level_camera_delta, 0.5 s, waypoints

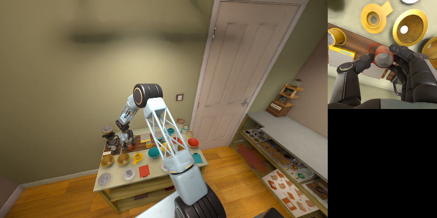R -333 875 659, 0 100 -1, -85 -1 -53, 47, tips 0 -33 176, 30 26 177, 0 37 179, -30 27 177. Base. Camera 1000, 0 58 82, 100 0 0

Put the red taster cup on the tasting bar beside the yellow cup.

R511557546501500500485t500507498i500499500m500489498r500499500 B500500500
